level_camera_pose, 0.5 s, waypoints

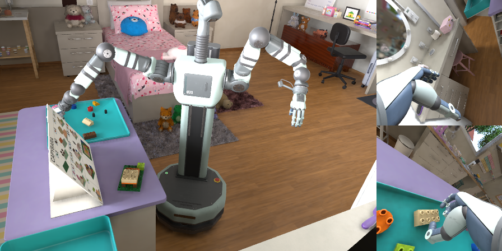R -647 863 1315, -4 100 1, -97 -4 24, 25, tips 14 13 91, 13 65 92, 6 36 62, -8 34 55. L 516 647 1132, 0 100 0, 14 0 99, 81, tips 13 10 103, 18 -89 104, 3 -90 105, -11 -90 102. Base. Camera 1688, 3 53 85, 100 -6 0
R338716579496600501403496524025t500500500i500500500m500500500r500500500 L629662533500600500514500599081t500500500i500500500m500500500r500500500 B500500500

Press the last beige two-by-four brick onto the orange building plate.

R338721579497600501403496525017t500504499i501494499m500500499 B500499500
